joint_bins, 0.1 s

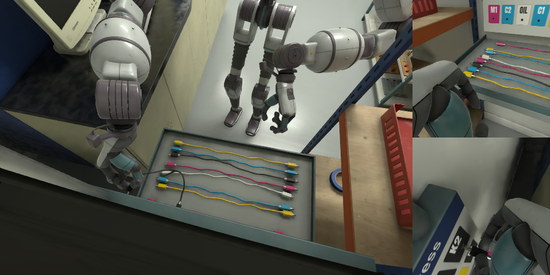R joints 76 15 -64 62 41 -76 127, 938 -10 996, 32 56 -76, 33 -82 -47, 0, tips 26 43 134, 29 70 137, 9 56 78. L joints 7 45 -35 129 -9 -83 115, 494 239 844, 38 -25 -89, -57 -82 -1, 17, tips 24 -32 133, 25 -84 135, 9 -55 93. Torso joints 554. Base. Camera 947 270 1539, -38 -28 -88, -48 88 -7

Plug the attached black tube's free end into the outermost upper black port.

128 127 128 127 128 129 127 0 128 128 128 128 128 128 128 128 128 128 128 128 128 128 128 128 37 128 128 128 128 128 128 128 128 128 128 128 128 128
